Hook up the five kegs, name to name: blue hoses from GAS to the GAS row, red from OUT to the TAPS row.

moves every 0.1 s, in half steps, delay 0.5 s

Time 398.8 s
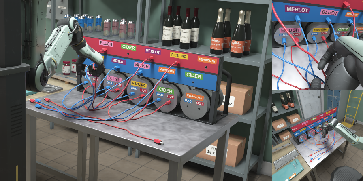C515 R452605671484596524595508531012t522534629i523578630m508552590r487548580e418582567

R397538488494468496500
R401542486494470494500
R421556486500474496500
R443570487506478498500
R469566491508484501500
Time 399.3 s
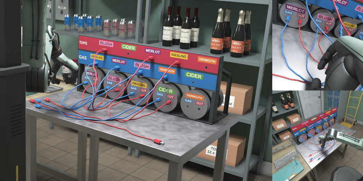C515 R424616669484598513582506556012t522534629i523578630m508552590r487548580e422581559

R488550495508490503500
R496528498506494502500
hold
hold
hold
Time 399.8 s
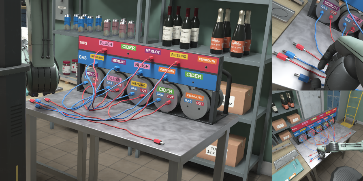C515 R403631665487599509566502575012t522534629i523578630m508552590r487548580e429580557

R503508508500496500500
R505514514500490500500
R505522516500490500500
R505528514500492500500
R501526508500494500500
R500522502
